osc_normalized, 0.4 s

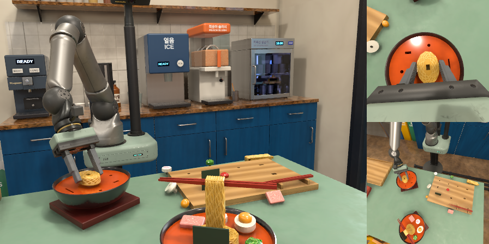R 624 -99 956, 50 27 -82, 48 -88 1, 51. Base. Camera 1393 -101 1224, -93 32 -19, 33 94 -3

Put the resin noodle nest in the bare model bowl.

[0.000, 0.000, -0.045, 0.000, 0.000, 0.000, 0.25, 0.000, 0.000, 0.000]
